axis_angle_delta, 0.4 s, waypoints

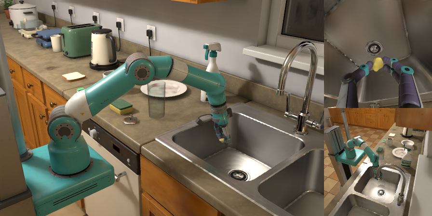R 556 -245 164, 21 -10 -97, 44 90 0, 18, tips 0 -17 122, 10 15 123, -10 17 123. Camera -276 -915 777, 57 71 -42, 78 -63 0

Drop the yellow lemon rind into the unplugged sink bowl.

position: 3.3 -3.1 -8.9; rotation: -0.42 -0.87 -0.25 4.2; gripper: 0.3; thumb: 0.0 0.4 -0.1; index: 0.0 -0.3 -0.1; middle: 0.0 -0.4 -0.1
